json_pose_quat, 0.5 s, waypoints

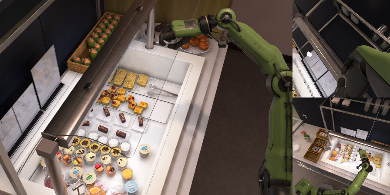R 524 -466 571, 58 0 -82, 76 38 54, 2, tips 17 35 105, 18 62 108, 6 43 74, -10 40 66. Camera 469 440 1283, 8 -67 -73, -98 -17 5
{"arm": {"position": [0.524, -0.466, 0.571], "rotation": [0.250, 0.532, 0.791, 0.170], "gripper": 0.002, "thumb": [0.017, 0.035, 0.105], "index": [0.018, 0.062, 0.108], "middle": [0.006, 0.043, 0.074], "ring": [-0.010, 0.040, 0.066]}}

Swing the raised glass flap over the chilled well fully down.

{"arm": {"position": [0.530, -0.468, 0.504], "rotation": [0.357, 0.396, 0.830, 0.162], "gripper": 0.007, "thumb": [0.018, 0.031, 0.107], "middle": [0.006, 0.044, 0.075]}}
